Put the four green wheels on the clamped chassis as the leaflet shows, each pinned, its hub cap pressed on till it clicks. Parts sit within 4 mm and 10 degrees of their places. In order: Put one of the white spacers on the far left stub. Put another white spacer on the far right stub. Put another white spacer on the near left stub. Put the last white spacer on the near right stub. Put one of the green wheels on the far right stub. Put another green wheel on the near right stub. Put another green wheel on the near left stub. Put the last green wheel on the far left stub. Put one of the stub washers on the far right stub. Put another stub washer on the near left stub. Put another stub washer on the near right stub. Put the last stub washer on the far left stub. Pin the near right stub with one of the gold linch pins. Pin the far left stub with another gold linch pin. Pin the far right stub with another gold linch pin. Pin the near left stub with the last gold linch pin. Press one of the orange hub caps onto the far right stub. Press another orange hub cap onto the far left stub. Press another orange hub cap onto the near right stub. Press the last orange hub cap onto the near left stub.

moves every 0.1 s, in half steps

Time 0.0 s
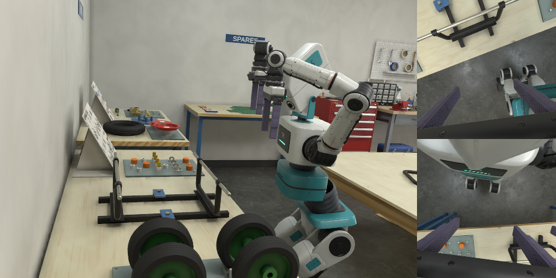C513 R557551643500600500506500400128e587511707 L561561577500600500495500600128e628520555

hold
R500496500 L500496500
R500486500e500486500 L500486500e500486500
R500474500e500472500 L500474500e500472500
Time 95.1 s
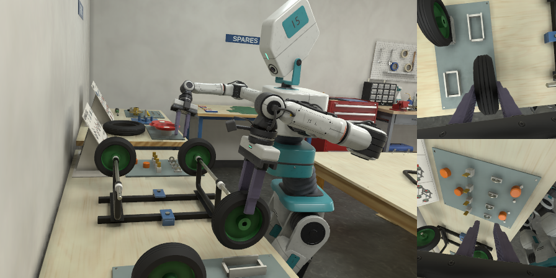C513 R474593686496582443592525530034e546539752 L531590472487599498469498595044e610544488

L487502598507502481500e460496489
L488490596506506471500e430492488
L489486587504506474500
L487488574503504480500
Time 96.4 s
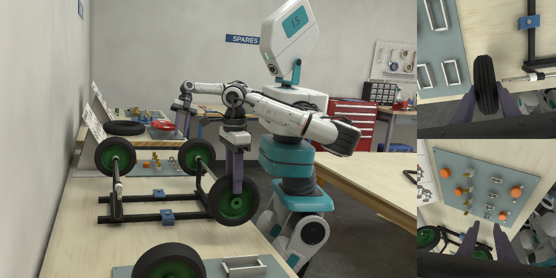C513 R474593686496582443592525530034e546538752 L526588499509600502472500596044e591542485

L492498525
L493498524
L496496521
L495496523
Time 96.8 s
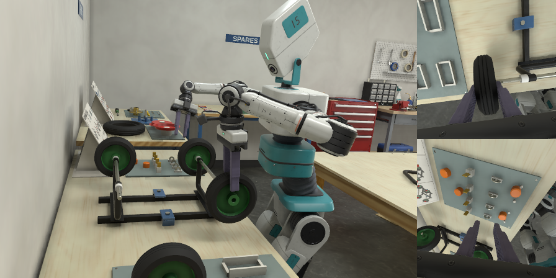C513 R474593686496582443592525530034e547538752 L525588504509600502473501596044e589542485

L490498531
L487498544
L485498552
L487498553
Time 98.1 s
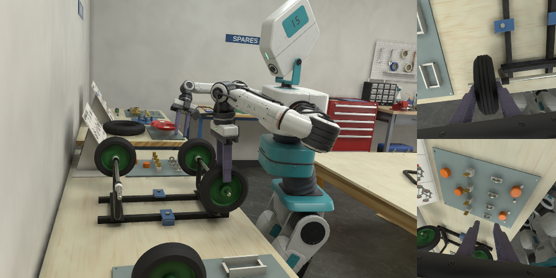C513 R474593685496582443592525530034e546538752 L520588521509600501473502596044e578540487

hold
hold
hold
hold
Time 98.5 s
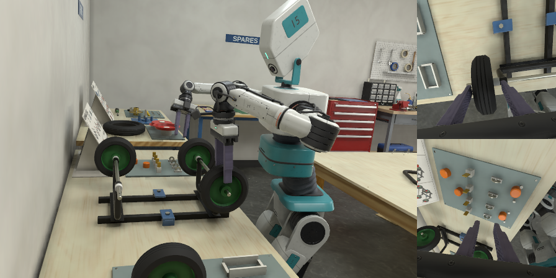C513 R474593686496582443592525529034e547538752 L520588523509600501473501596070e578540487

hold
L499492497
L497474498
L496456500
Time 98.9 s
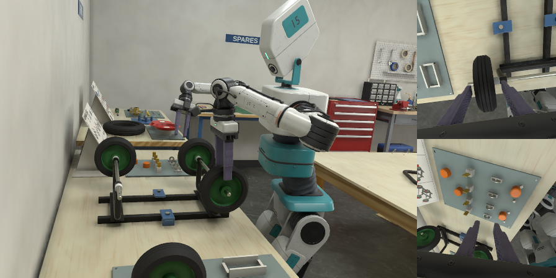C513 R474593686496582443592525530034e547538752 L519584522508600502472501596070e577540487

L496446500
L491452492502500501500
L479466480502498504500
L466474463505494508500
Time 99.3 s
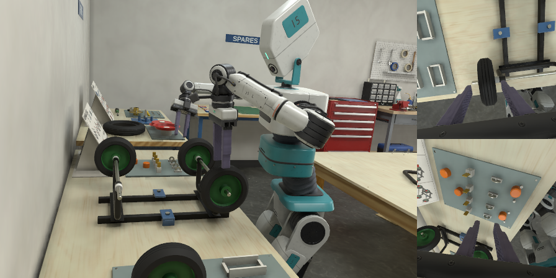C513 R474593686496582443592525530034e547538752 L516575519506600503471499596070e574538487

L451472446509492512500
L442474430510488518500
L442480418510484525500
L450488406509482531500
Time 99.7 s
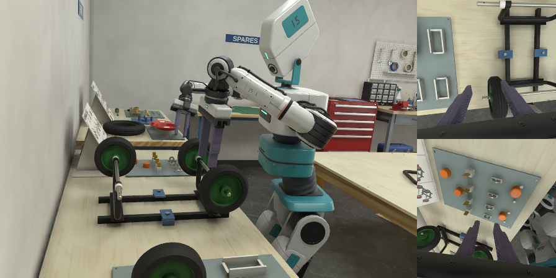C513 R474593686496582443592525529034e547538752 L505570506494599511464487593070e576538487

L461498399505482534500
L473508395498484534500
L484516392489490533500
L492522390480496530500
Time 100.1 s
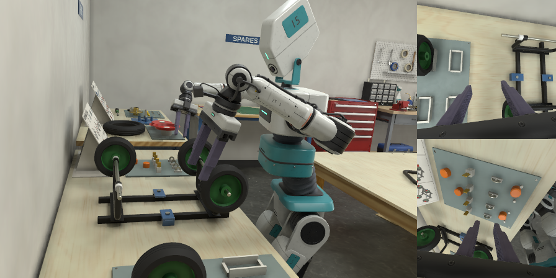C513 R474593686496582443592525529034e547538752 L499572480466594508460478589070e587540486

L496526387475502525500
L497526390473506521500
L497526390472508518500
L494524391477508514500
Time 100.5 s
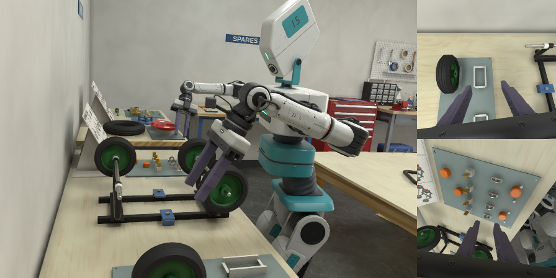C513 R474593686496582443592525529034e547538752 L498577459453588494466488593070e597542486

L492524390481506512500
L487524394483506508500
L486522396486506508500
L486520407490504505500
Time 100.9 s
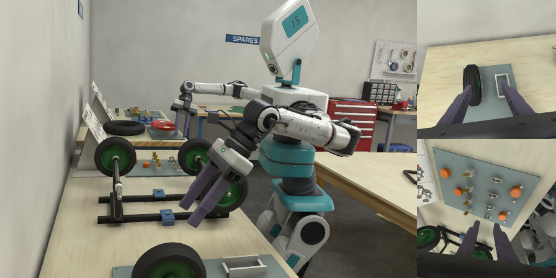C513 R474593686496582443592525529034e547538752 L495582433446583487472497596070e592542485

L488516424491502504500
L487516448
L492518471495500501500
L497516489
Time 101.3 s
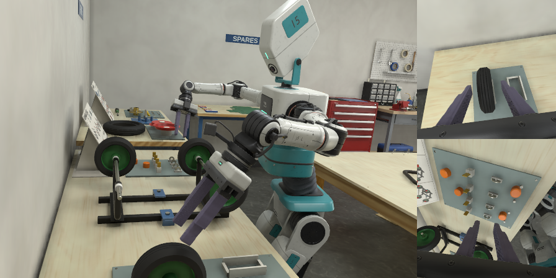C513 R474593686496582443592525530034e547538752 L493586423445582485473500596070e583542486

L502510497
L501502498
hold
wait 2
L499516497
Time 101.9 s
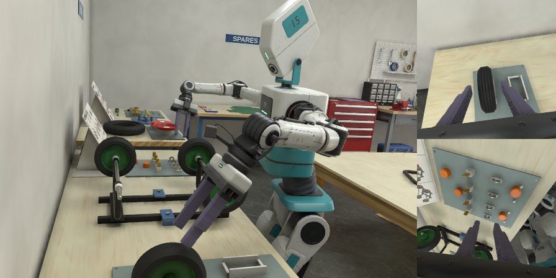C513 R474593686496582443592525530034e547538752 L493587423445582484472500596070e584543486

L499534495
L499550495
L499556497
L501554498
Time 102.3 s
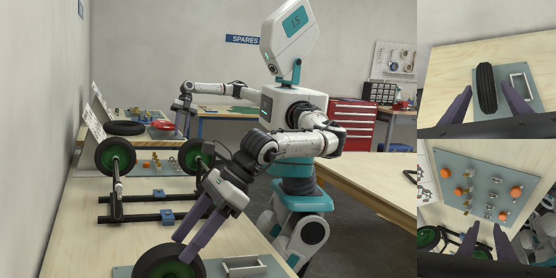C513 R474593686496582443592525530034e547538752 L493595422445582484472500596070e584544486

L501544498
L500532500
L499520502
L500508500
